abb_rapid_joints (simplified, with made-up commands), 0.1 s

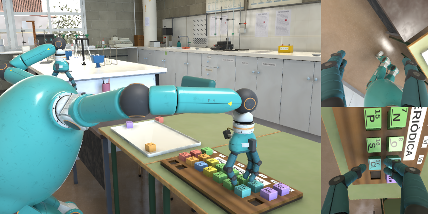R joints 80 110 -60 65 111 -85 -18, 437 -670 830, 1 1 -100, 100 -4 1, 39, tips 0 -27 145, 12 28 147, -12 29 146. L joints 128 147 -63 128 -57 115 -29, 221 462 979, -1 1 -100, 69 -72 -1, 126, tips 0 75 145, 12 -74 147, -12 -74 147. Torso joints 305. Base. Camera -203 -1269 1251, 51 83 -23, 85 -53 -2
T_ROB_R: MoveAbsJ [79.8,110.1,-60.1,65.2,111.2,-84.8,-18.0], v10, fine, tool0;
T_ROB_R: g_MoveTo 38.8;
T_ROB_R: Set_thumb [0.0,-27.4,144.9];
T_ROB_R: Set_index [11.5,28.4,146.6];
T_ROB_R: Set_middle [-11.5,28.7,146.3];
T_ROB_L: MoveAbsJ [127.7,146.5,-62.6,127.6,-56.9,114.6,-28.5], v10, fine, tool0;
T_ROB_L: g_MoveTo 126.1;
T_ROB_L: Set_thumb [0.0,75.1,145.4];
T_ROB_L: Set_index [11.5,-74.1,146.5];
T_ROB_L: Set_middle [-11.5,-74.1,146.5];
Set_torso [305.3];
Set_base [0.0,0.0,0.0];

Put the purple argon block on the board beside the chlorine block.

T_ROB_R: MoveAbsJ [80.3,112.5,-58.5,72.4,111.1,-85.2,-14.8], v300, fine, tool0;
T_ROB_R: g_MoveTo 45.1;
T_ROB_R: Set_thumb [0.0,-31.9,145.8];
T_ROB_R: Set_index [11.5,30.5,146.5];
T_ROB_R: Set_middle [-11.5,30.9,146.3];
T_ROB_L: MoveAbsJ [127.7,146.5,-62.6,127.6,-56.9,114.6,-28.6], v10, fine, tool0;
